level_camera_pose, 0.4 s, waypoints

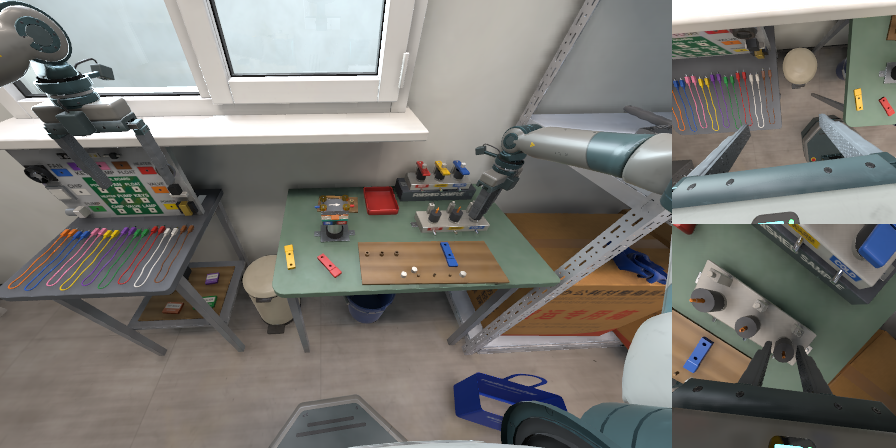R 495 520 580, 0 100 0, 88 0 48, 45. L -460 294 437, 0 100 0, 99 0 12, 128. Base. Camera 587, 0 71 71, 100 0 0
R624630395500600500588500548045 L385574359500600500599500512128 B500500500

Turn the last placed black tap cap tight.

R624630395500600500570500572040 L385573359500600500599500512128
